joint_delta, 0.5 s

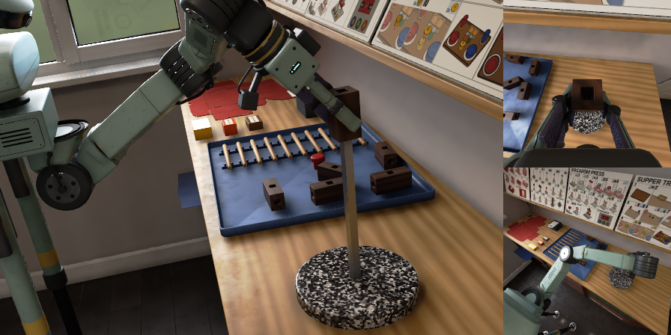R joints 11 123 75 73 103 109 100, 673 -422 307, 64 0 -77, 1 -100 0, 35. Torso joints 588. Base. Camera 384 -1121 564, 19 90 -39, 96 -26 -13

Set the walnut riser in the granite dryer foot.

R488461531569507495407487 B500500500
